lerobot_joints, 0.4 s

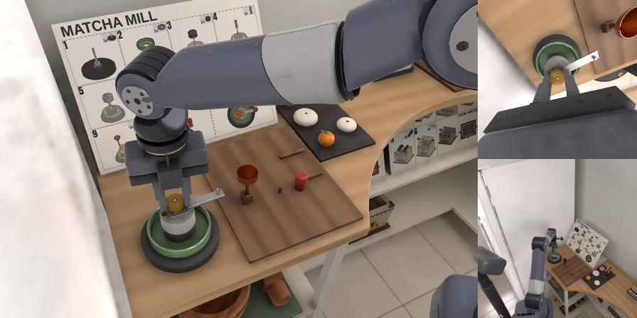R joints 13 48 62 -1 70 55, 601 -127 111, 0 -1 -100, -93 -37 1, 27. Torso joints 516. Camera 453 244 596, 9 -70 -71, -99 -14 1
{"j1.pos": 13.0, "j2.pos": 47.9, "j3.pos": 62.1, "j4.pos": -0.6, "j5.pos": 70.1, "j6.pos": 55.3, "grip.pos": 25, "t1.pos": 515.9}

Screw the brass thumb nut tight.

{"j1.pos": 13.0, "j2.pos": 47.8, "j3.pos": 62.3, "j4.pos": -0.4, "j5.pos": 69.9, "j6.pos": 103.7, "grip.pos": 15, "t1.pos": 515.8}
